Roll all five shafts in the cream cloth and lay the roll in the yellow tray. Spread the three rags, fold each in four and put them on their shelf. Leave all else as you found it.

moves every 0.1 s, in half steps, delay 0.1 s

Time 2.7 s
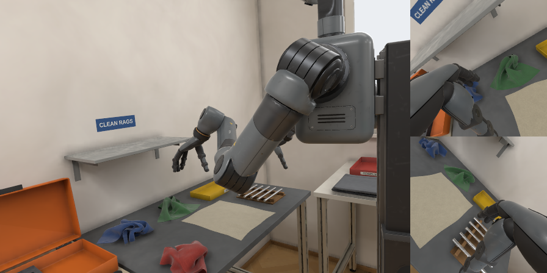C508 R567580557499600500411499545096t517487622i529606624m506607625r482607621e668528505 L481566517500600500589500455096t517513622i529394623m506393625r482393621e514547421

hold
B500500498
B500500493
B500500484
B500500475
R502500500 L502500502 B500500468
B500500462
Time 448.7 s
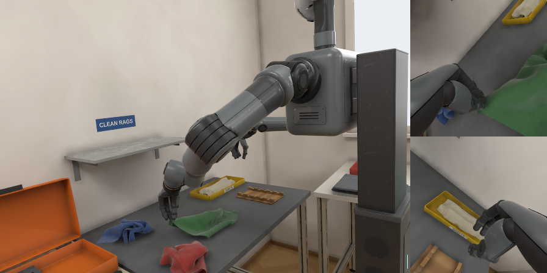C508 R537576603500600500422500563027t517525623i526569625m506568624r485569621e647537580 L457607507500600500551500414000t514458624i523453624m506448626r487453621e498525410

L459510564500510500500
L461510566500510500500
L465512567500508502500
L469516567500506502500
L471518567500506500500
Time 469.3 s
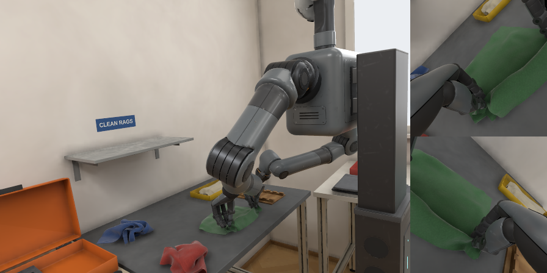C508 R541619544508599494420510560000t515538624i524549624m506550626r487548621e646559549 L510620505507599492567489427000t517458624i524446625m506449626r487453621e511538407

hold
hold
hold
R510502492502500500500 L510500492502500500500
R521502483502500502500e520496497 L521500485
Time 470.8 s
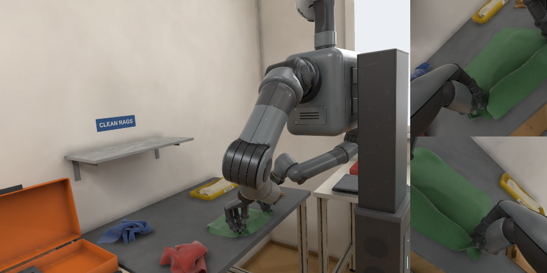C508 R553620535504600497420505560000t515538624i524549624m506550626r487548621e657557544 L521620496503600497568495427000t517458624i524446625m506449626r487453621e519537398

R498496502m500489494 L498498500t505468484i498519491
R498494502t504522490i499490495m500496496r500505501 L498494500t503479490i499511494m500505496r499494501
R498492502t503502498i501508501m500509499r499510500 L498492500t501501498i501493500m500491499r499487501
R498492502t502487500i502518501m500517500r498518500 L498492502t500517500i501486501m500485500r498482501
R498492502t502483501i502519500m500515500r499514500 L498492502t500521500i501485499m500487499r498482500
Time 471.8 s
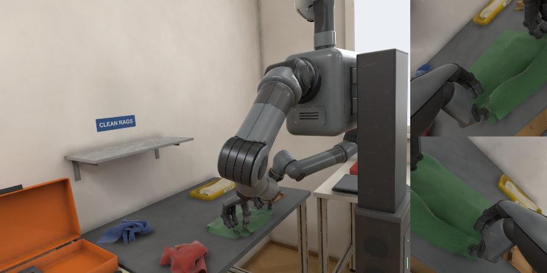C508 R552616536504600497420505560028t517524624i526569625m506569624r485569621e657557545 L520617497504600497568495427029t517477624i526431624m506430625r485431621e516535397

R490462508502500502500 L488464503
R479462515502502502500 L480462505502498502500
R471466521502502502500e477504515 L472466509502496502500
R467472523502502502500 L466470511502496502500
R465476525502502502500 L464472510502496502500
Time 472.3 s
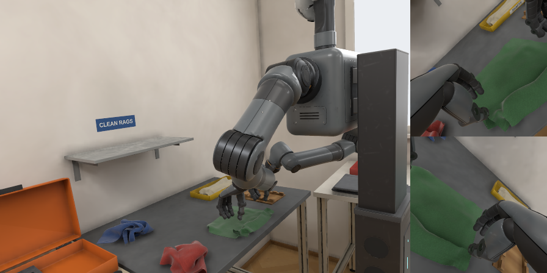C508 R547606540502600499421502561027t517525624i525569625m506569625r485569621e653558547 L515607498502600499569498428027t517475624i525432624m506431625r485432621e513531396

R467476527502502502500 L464474510
R471480523502502502500 L468480509500498502500
R477484517 L476484509502496502500
R488492509500502502500 L486490503
R496496502 L496496502500500500500
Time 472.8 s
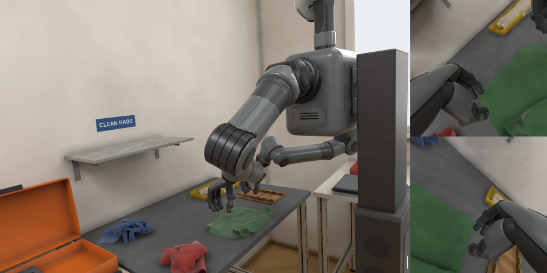C508 R539601545500600500422500562027t517525624i525569625m506569625r485569621e647559549 L507601501500600500572500430027t517475624i525432624m506431625r485432621e510528397

Le494496504
hold
hold
R490508506498498498500 L512506491496500498500
R482514511498496494500 L525512481490502498500
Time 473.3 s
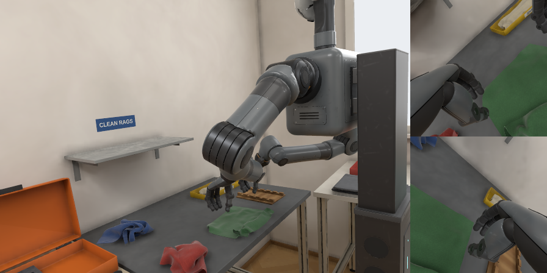C508 R539601545500600499422500563027t517525624i525569625m506569625r485569621e646559549 L507601500500600499571499430027t517475624i525432624m506431625r485432621e510528397

R471520517496494494500 L533518475486504495500
R467524519494494492500 L539520472484504493500
R463526520492494492500 L541522470484504495500
R463526520494492492500e457496520 L541522470484504495500
R467528519494492492500e459494520 L541522470484504495500
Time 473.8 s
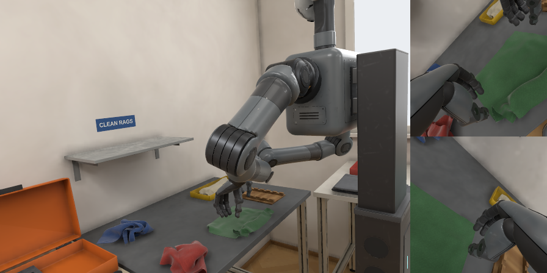C508 R530608550508600495419509558027t517525624i525569625m506569625r485569621e635559553 L517607492505599486569487429027t517475624i525432624m506431625r485432621e512530397

R469530517494494494500 L539524472484504495500
R475536515496496496500 L533534475486504495500
R484538511 L525540483490502496500e506516508
R492532508 L514540489
R498524504500500500500 L506532496
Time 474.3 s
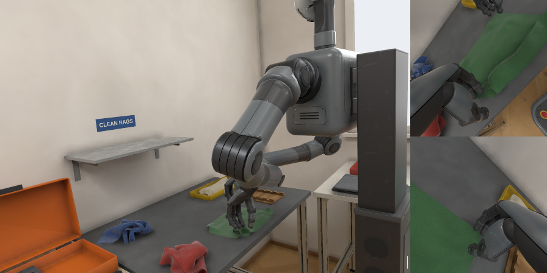C508 R524618554513599492417515554027t517525624i525569625m506569625r485569621e628559554 L526617486508596474566476429027t517475624i525432624m506431625r485432621e514534398

R500514500 L502518498
L500506500
hold
hold
hold
R502506500 L502504502496502504500
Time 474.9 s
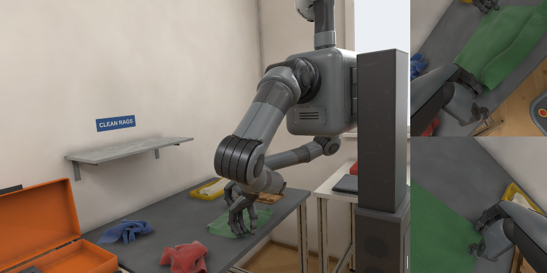C508 R523620554513599492417515554027t517525624i525569625m506569625r485569621e628559554 L526619485508596474566476429027t517475624i525432624m506431625r485432621e515535398

R502510498 L502510502492504508500
R502510498 L504512502492504508500
R504510498 L502512500494502508500
R504510498 L502508500
R504508498
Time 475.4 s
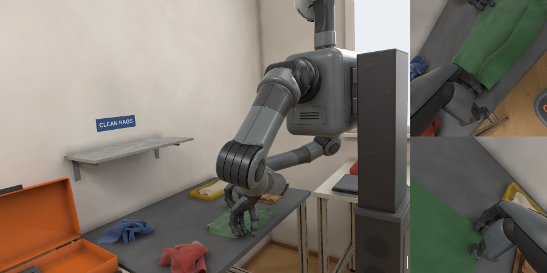C508 R524621553512599492417514554027t517525624i525568625m506569625r485569621e628559553 L526621486501595469566476429027t517475624i525432624m506431625r485432621e516539401

L500506498i500499501
R502506500
Li500497501
Ri500502500
Li500496501
Li500496501
L500504496i500495501
R492506506i500502501 L498504494
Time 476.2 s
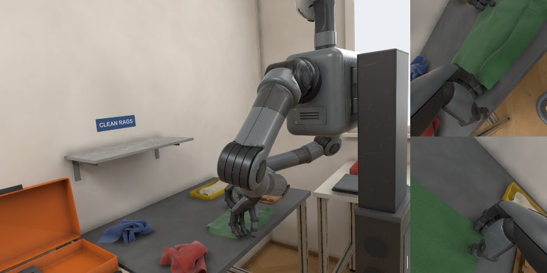C508 R524621553512599492417514554027t517525624i525568624m506568625r485569621e628559553 L526621486501595469566476429026t517475624i525434624m506431625r485432621e516539401

R481506513 L496504492i500495501
R477506517 L494504490
R475506517i500505501m500501500 L494502490i500495500
R475506517 L494502490
R475508519i501506501m500502500 L494504490
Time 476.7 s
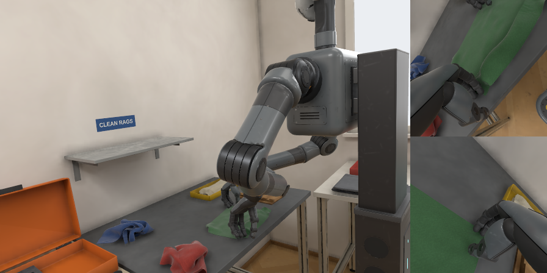C508 R518621556512599492417515553025t517525624i525566624m506568624r485569621e622558554 L526621484501595469566476429028t517475624i526430625m506431625r485432621e516537400

R475508521i501507502 L492502490i500498501
R475508519m500502501 L492502490
R475508519i501508502 L492502490i500499501
R477508519 L494502490i500500501
R477508519i501509502 L494502492
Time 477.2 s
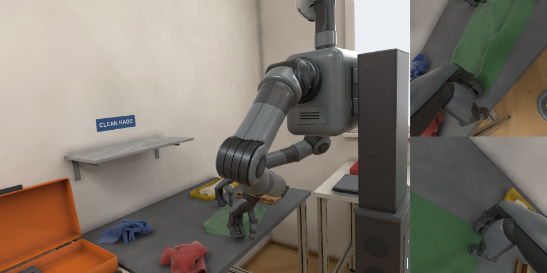C508 R512621561512599492417514553026t517525624i525566624m506569624r485569621e615557555 L524621481501595469566476429028t517475624i526429625m506431625r485432621e516535398

R477508519 L494502492i500500499
R477510519i501509501 L494502492i500500499
R479510517i501509501 L494502494
R490508512
R498508506i501509501
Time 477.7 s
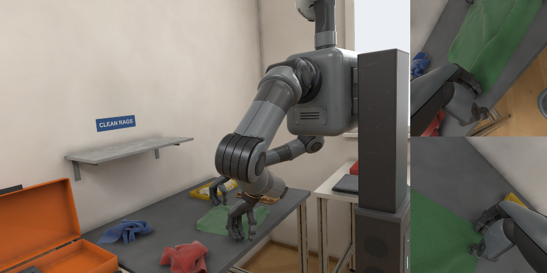C508 R505621565512599492417514553027t517525624i525568625m506569625r485569621e609555556 L523621479501595469566476429028t517475624i526430624m506431625r485432621e515533397

L500500500i500501500
Rm500500501
Rm500499500
Ri501506502
L498498502
R504500502i500505501 L496484506
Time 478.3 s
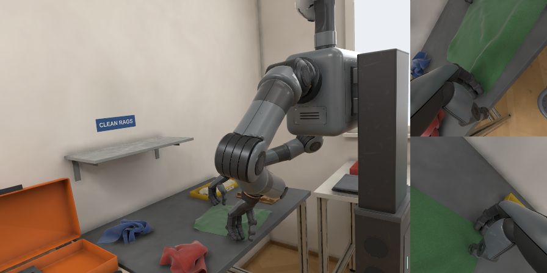C508 R505621565512599492417514553028t517525624i526570625m506569625r485569621e609555556 L523621479501595469566476429027t517475624i525431624m506431625r485432621e515533397

R508490498 L491472512502498500500
R514480493500500500500i500503500 L485474519506494500500
R523476485502500502500i500497500 L481482525512488503500
R533482479504500504500i499494499 L483490527516484503500
R539490478504498506500 L483494525516484503500
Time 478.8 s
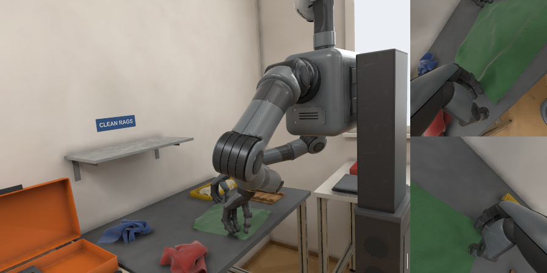C508 R510616562510599494417512554028t517525624i526572626m506569625r485569621e616557556 L519615485503597477572482433027t517475624i525431624m506431625r485432621e515533397

R539496476504498506500 L481498525516486505500
R537498476504498504500 L479498527516486505500
R537498478504498504500 L481498527514486505500e504512508
R539498478504500506500 L481502525514486505500
R539500476504500506500e546504496 L483510525516488505500
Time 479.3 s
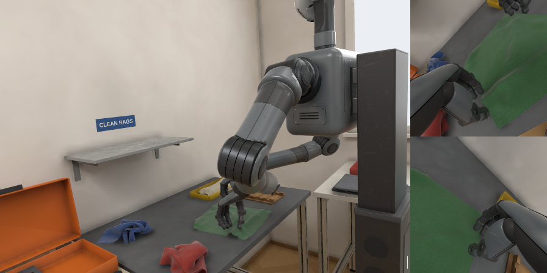C508 R521615556505600498415505553027t517525624i526569625m506569625r485569621e629559553 L514615493501600491581494441027t517475624i525431624m506431625r485432621e517536398

R537498476504498504500e542502496 L485518521516488505500
R529498483502498504500e532500493 L491526514
R521500487e524500495 L496530504506498500500
R510500492500500502500 L498520502
L500508500
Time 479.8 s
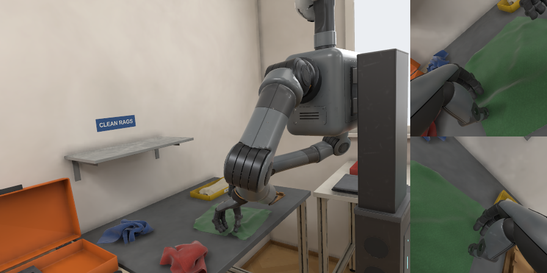C508 R528615552501600499415501552027t517525624i526569625m506569625r485569621e638560552 L512621496499600500584500445027t517475624i525431624m506431625r485432621e520540399

hold
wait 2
L500506500
L500512498
L500512500
L500508500
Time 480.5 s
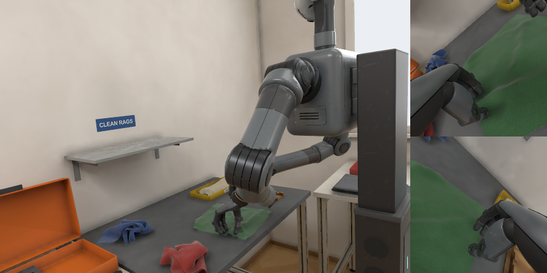C508 R528615552501600499415501552027t517525624i526569625m506569625r485569621e638560552 L512623496499600500584500445027t517475624i525431624m506431625r485432621e520541400

L500508500
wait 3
L500506498
Li500499501m500499501
hold
Lm500498501
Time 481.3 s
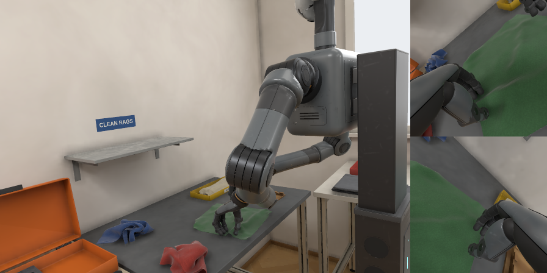C508 R528615552501600499415501552027t517525624i526569625m506569625r485569621e638560552 L511623496499600500584501445027t517475624i525432625m506432625r485432621e520541400

hold
L500508498500500500500
L500508498500500502500t501502500i500496500m500496500r500497500
Lt501508500i501489500m500489500r499492500
L500506500500500500500t501514500i502484500m500484500r499489500
L498506500t501515500i501485499m500486500
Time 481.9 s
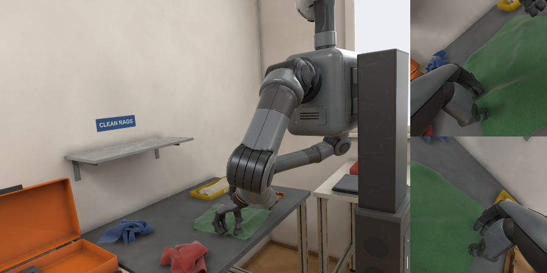C508 R528615552501600499415501552027t517525624i526569625m506569625r485569621e638560552 L511623496498600500584502445036t517478623i526426625m506425625r485426621e521541400

L498506500t501514500i501490499m500490500
L498506500i500501500
L498506500t500509500i500505501m500498500
L498506500t500495500i500503500r500501500
L498506500t500485499i500504500m500504500
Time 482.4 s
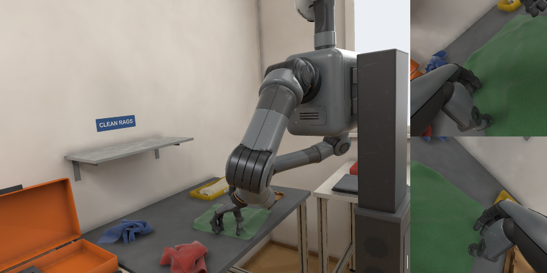C508 R528615552501600499415501552027t517525624i526569625m506569625r485569621e638560552 L511623497498600501584502445057t517490623i527418625m506414624r484420621e520541400

Lt501476497i499508499m500506499
L498506500502500502500t501476496i499509499m500507499
Lt501487498m500506500r500503500
L500504498t500498500m500505500r500505500
Lt499504502m500503501r501506500
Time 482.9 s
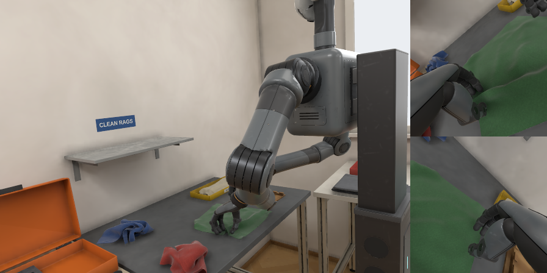C508 R528615552501600499415501552027t517525624i526569625m506569625r485569621e638560552 L510623497497600502583503445024t518465620i526427624m506423623r485423621e521541400

Lt499506502i500500501m500502501r500505500
Lr500504500
Lt500504501r500503500
Lt500504501m500501500
Li500499500
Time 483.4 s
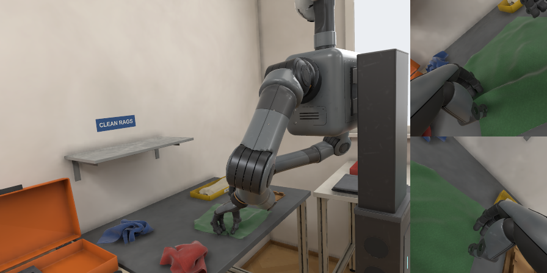C508 R528615552501600499415501552027t517525624i526569625m506569625r485569621e638560552 L510623497497600502583503445027t517470622i526427624m506425624r485430621e521541400

R496500500 Lt500504501
R482500495500496498500 L500504496502498504500i500498500
R464502488498490496500 L502504496504498508500
R449502482496486494500 L502504496507500512500t499504501
R439500479496486492500 L502504496509500514500t499516501i500497500m500498500r499492500
R435500479496484492500 L502504496509500514500t499521501i500495500m500495500r499490500
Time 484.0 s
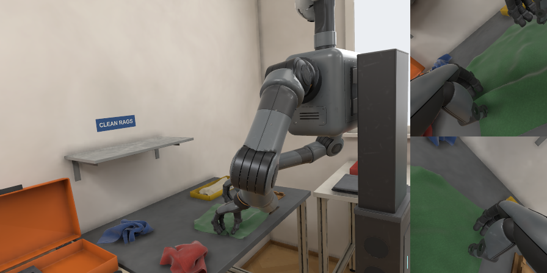C508 R516615548507600498410507543027t517525624i526569625m506569625r485569621e626559553 L510622497487599508583515446034t517474622i526424624m506424624r485426621e524542399

R435500479496484494500 L502506496506500510500t499523501
R435500479496484494500 L504508496502500504500t500521500
R437502477496484494500 Lt500519500
R437508479496486494500 Lt500518500
R441514483498488494500
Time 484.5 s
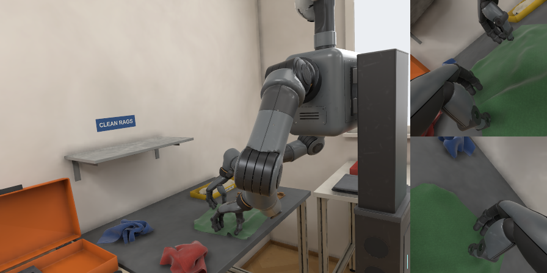C508 R500616542513599496406514530027t517525624i526569625m506569625r485569621e606555552 L510622497484598510582519446050t517487622i527421624m506420624r484420621e525542398

R454520490
R472524495500498500500
R488516497 Lt500511500
Lt500510501
hold
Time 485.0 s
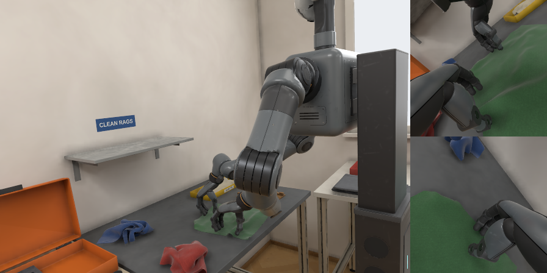C508 R493620541515599496405515527027t517525624i526569625m506569625r485569621e597553549 L510621497484598509582518446052t517489623i527421624m506420624r484420621e525542398

Lt500509500
Lt500509500
Lt500508500
R500506500 L502512494
R500510500 L504510494t500507500
R502510500 L504508494
Lt500506500
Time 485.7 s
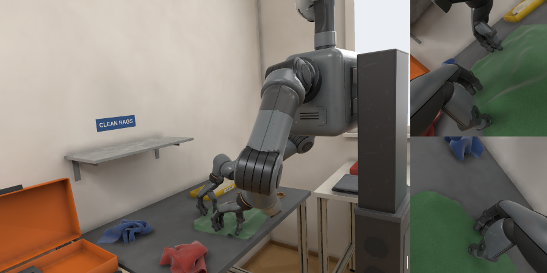C508 R493621541514599496405514527026t517525624i525568624m506568625r485569621e597553549 L511621497484598509582518446052t517488623i527421624m506420624r484420621e525542398

Rm500501500 L500506496
R502508500 Lt500504500
hold
Lt500503500
Ri500502501 Lt500502500
hold
Ri500503501m500501500 Lt499501500
hold
R502508502 Lt499500501
R498508504
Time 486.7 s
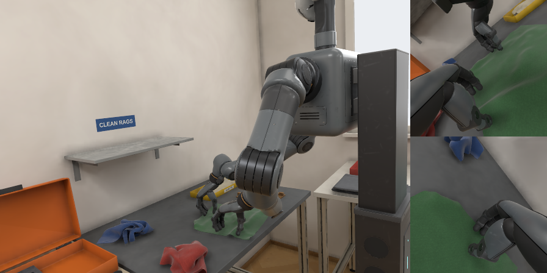C508 R493621541514599496405514527027t517525624i525567625m506569624r485569621e597553549 L511621497484598509582518446052t517489623i527421624m506420624r484420621e525542398

R492508508i500504500 Lt500499500
R490508510 L498506498t500499500
R488506509m500500501
R490508510
R490508508i500505502
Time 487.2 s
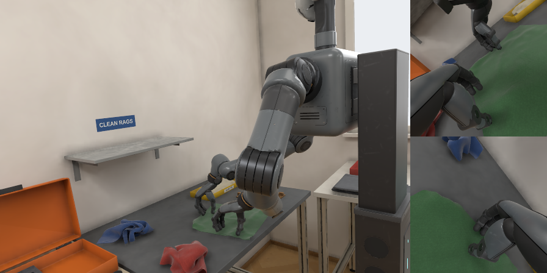C508 R490621542514599496405514527026t517525624i525567624m506567624r485569621e594552548 L511621496484598509582518446051t517488624i527421624m506420624r484420621e525542398

Lt499499500
hold
Ri501506501
Rm500502500
R502506504i501507501 L496504500t500499500
R506492504 L496498500
R512476505500502498500 L496490502498500498500t500497500i500503500m500502500r500503500
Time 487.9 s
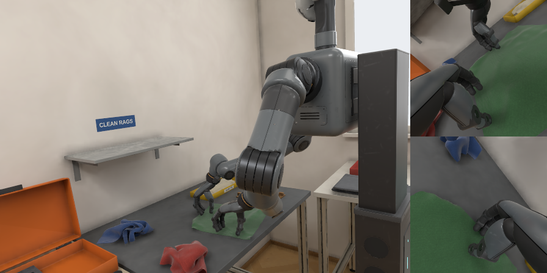C508 R490621543514599496405515527028t517525624i526570625m506569625r485569621e594551549 L511621496484598509582518446050t517487624i527421624m506420624r484420621e525542398

R534472511500506502500i500501500m500499500 L494480504498500496500t500492499i499508500m500508500r501508500
R559478519502510506500i500496500 L492472508496498494500t500496500i500504501m500505501r500505500
R575490521504512508500i500495499e583520530 L483476513494496492500t501492499i500504500m500501500r500505500
R575496521504512506500e581514527 L473484519494496492500t500499500m500501500r500502500
R573500523502512506500 L467494523494494492500t500497500i500505500m500505500r500505500
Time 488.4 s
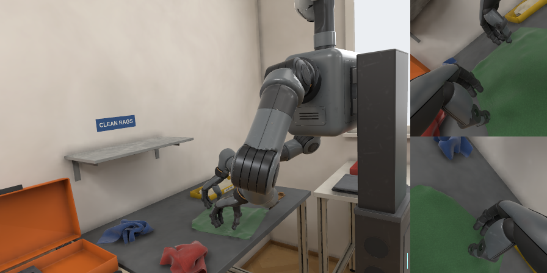C508 R505615548509600497407509536027t517525624i526569625m506568625r485569621e612556555 L507616499491599505585511448036t517479623i526427625m506425624r485428621e521541399

R571500523502514506500 L465498523494494492500t500497500m500505500
R571498521504514506500 L469498519496494494500m500504500
R571498519504512506500 L475498515496494494500t500491498i500506498m500503499
R559498517504508504500 L484498511t499500500i500501500m500501500
R542500512502506504500 L488498509498498498500t500497500i500503500m500501500
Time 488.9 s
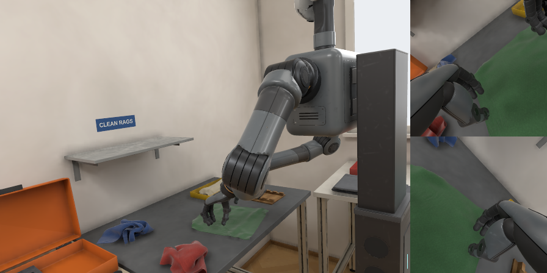C508 R522615553502600499411503546027t517525624i525568625m506568625r485569621e633559555 L500615503497600501588503452024t517473622i525434624m506431624r485431621e518543404

R520500507 Lt501491498i500505499m500503499
R504502502500502500500 Lt500501501i500498500m500500501
Lm500499500
R500500498
R500502498 L500502500m500499500
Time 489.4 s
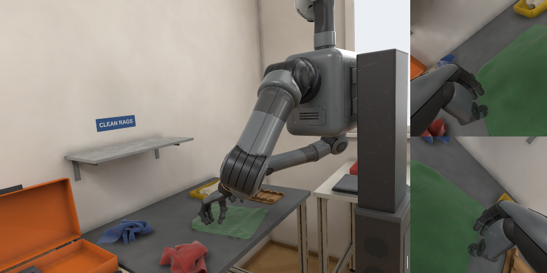C508 R525615554501600499412501548027t517525624i525568625m506568625r485569621e636559555 L499615504497600501588503452025t517473624i525432624m506432624r485431621e518543405

R498512498 L502514498e498500502
R496524498 L504526498t500501500e502504504
R496528498 L504530498502500498500e506506504
R496524496 L504528498
R498514496502500500500 L502516498500500500500
